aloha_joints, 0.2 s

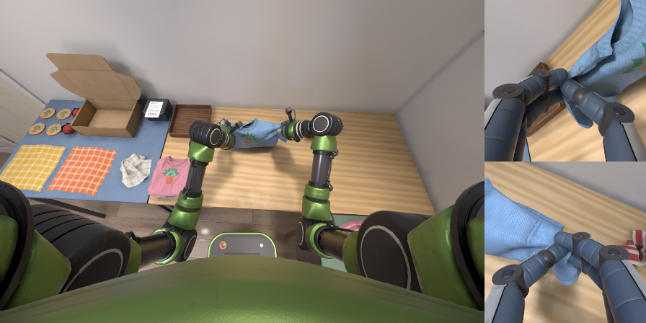R joints 6 5 119 43 -100 60, 589 -182 220, 70 7 -71, 33 -91 24, 0, tips 0 -5 145, 12 -3 144, -12 6 147. L joints -18 2 123 16 -96 49, 573 60 232, 83 -3 -55, -45 -61 -65, 0, tips 0 4 146, 12 -6 146, -12 -6 147. Torso joints 667. Base. Head 0 63. Camera 96 -1 852, 45 0 -89, 0 -100 0
[-0.319, 0.040, 2.147, 0.286, -1.678, 0.854, 0.00, 0.000, 0.004, 0.146, 0.012, -0.006, 0.146, -0.012, -0.006, 0.147, 0.111, 0.083, 2.072, 0.755, -1.743, 1.044, 0.00, 0.000, -0.005, 0.145, 0.012, -0.003, 0.144, -0.012, 0.006, 0.147, 0.667, 0.000, 0.000, 0.000, 0.001, 1.099]

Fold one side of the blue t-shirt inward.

[-0.342, -0.065, 2.181, 0.319, -1.667, 0.909, 0.00, 0.000, -0.028, 0.124, 0.012, 0.018, 0.133, -0.012, 0.018, 0.133, 0.120, -0.020, 2.107, 0.735, -1.763, 1.007, 0.00, 0.000, 0.023, 0.126, 0.012, -0.019, 0.133, -0.012, -0.020, 0.133, 0.667, 0.000, 0.000, 0.000, 0.001, 1.099]
